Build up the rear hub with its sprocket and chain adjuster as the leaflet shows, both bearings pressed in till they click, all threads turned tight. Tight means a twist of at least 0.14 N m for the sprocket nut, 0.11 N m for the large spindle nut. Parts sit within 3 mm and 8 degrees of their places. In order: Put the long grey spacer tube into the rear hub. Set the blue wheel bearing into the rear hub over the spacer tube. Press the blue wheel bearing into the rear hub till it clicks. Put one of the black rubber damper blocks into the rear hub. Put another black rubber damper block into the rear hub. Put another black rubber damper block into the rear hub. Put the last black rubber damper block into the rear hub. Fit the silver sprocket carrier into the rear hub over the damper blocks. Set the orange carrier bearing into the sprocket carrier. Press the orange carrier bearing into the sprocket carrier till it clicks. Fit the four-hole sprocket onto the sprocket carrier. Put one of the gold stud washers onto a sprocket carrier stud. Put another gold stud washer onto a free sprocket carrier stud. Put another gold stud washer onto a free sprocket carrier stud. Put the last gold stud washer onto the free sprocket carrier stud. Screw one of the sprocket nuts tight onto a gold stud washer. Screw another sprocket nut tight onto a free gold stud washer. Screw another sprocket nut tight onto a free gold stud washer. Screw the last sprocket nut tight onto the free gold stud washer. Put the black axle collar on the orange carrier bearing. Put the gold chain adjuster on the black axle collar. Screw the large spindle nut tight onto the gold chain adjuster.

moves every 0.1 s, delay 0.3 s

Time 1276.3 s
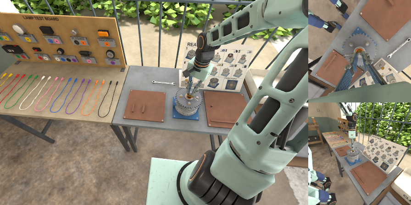C555 R552635368500600501431500572018e563509300

R498500500500558500500
R498500501500557500500
R498500501500557500500
R498500501500557501500
R498500501500558501500
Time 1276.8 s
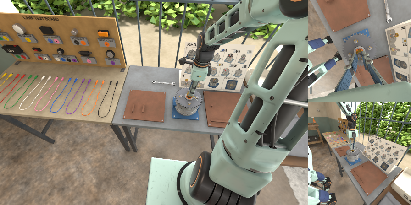C555 R552635368501600500541500591018e553507301

R498500501500558500500
R498500501500557500500
R498500502500557500500
R499500502500558500500
R499500502500558500500
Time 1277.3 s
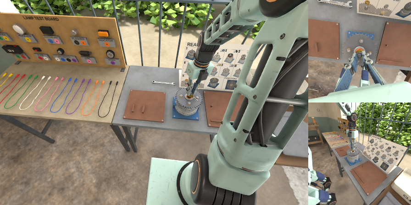C555 R552635368500600499600500508018e547506302

R499500501500557500500
R499500501500557500500
R499500501500557500500
R499500501500557500500
R499500501500557500500
